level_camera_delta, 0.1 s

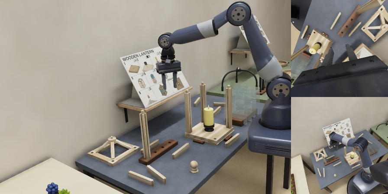R 82 413 1396, 0 100 1, -98 0 -22, 42. Base. Camera 1462, -3 31 95, 100 9 0

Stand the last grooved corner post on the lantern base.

R454495457499535501500 B500500500
